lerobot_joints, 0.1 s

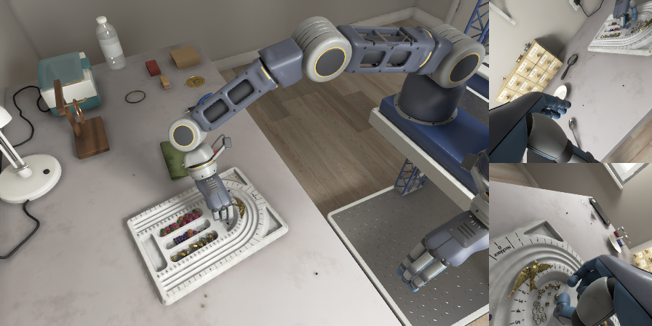R joints 5 69 -3 53 41 72 -120, 815 -104 31, 0 0 -100, -9 100 0, 6, tips 15 26 91, 15 53 91, 5 37 62, -8 34 55. L joints 13 6 -9 139 88 14 -106, 575 231 190, 0 0 -100, -100 0 0, 81, tips 13 10 103, 18 -89 104, 3 -89 105, -11 -90 102. Torso joints 473. Camera 929 348 717, -25 -62 -74, -91 41 -4
{"right_j1.pos": 5.1, "right_j2.pos": 68.9, "right_j3.pos": -3.3, "right_j4.pos": 53.0, "right_j5.pos": 41.3, "right_j6.pos": 72.3, "right_j7.pos": -119.7, "right_grip.pos": 8, "right_thumb_x.pos": 14.7, "right_thumb_y.pos": 25.8, "right_thumb_z.pos": 90.6, "right_index_x.pos": 14.8, "right_index_y.pos": 52.8, "right_index_z.pos": 91.3, "right_middle_x.pos": 5.4, "right_middle_y.pos": 36.7, "right_middle_z.pos": 62.3, "right_ring_x.pos": -8.4, "right_ring_y.pos": 33.8, "right_ring_z.pos": 55.3, "left_j1.pos": 13.3, "left_j2.pos": 5.9, "left_j3.pos": -9.3, "left_j4.pos": 138.8, "left_j5.pos": 88.5, "left_j6.pos": 14.1, "left_j7.pos": -106.2, "left_grip.pos": 100, "left_thumb_x.pos": 12.6, "left_thumb_y.pos": 10.3, "left_thumb_z.pos": 103.3, "left_index_x.pos": 17.8, "left_index_y.pos": -89.0, "left_index_z.pos": 104.3, "left_middle_x.pos": 3.4, "left_middle_y.pos": -89.5, "left_middle_z.pos": 105.3, "left_ring_x.pos": -10.6, "left_ring_y.pos": -90.1, "left_ring_z.pos": 102.1, "t1.pos": 473.0}

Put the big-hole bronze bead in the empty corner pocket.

{"right_j1.pos": 5.1, "right_j2.pos": 69.6, "right_j3.pos": -3.2, "right_j4.pos": 52.3, "right_j5.pos": 41.4, "right_j6.pos": 72.2, "right_j7.pos": -119.6, "right_grip.pos": 8, "right_thumb_x.pos": 14.7, "right_thumb_y.pos": 25.7, "right_thumb_z.pos": 90.6, "right_index_x.pos": 15.1, "right_index_y.pos": 52.1, "right_index_z.pos": 91.3, "right_middle_x.pos": 5.4, "right_middle_y.pos": 36.7, "right_middle_z.pos": 62.8, "right_ring_x.pos": -8.9, "right_ring_y.pos": 33.7, "right_ring_z.pos": 55.5, "left_j1.pos": 13.3, "left_j2.pos": 5.9, "left_j3.pos": -9.3, "left_j4.pos": 138.8, "left_j5.pos": 88.5, "left_j6.pos": 14.1, "left_j7.pos": -106.2, "left_grip.pos": 100, "left_thumb_x.pos": 12.6, "left_thumb_y.pos": 10.3, "left_thumb_z.pos": 103.3, "left_index_x.pos": 17.8, "left_index_y.pos": -89.0, "left_index_z.pos": 104.3, "left_middle_x.pos": 3.4, "left_middle_y.pos": -89.5, "left_middle_z.pos": 105.3, "left_ring_x.pos": -10.6, "left_ring_y.pos": -90.1, "left_ring_z.pos": 102.1, "t1.pos": 473.0}
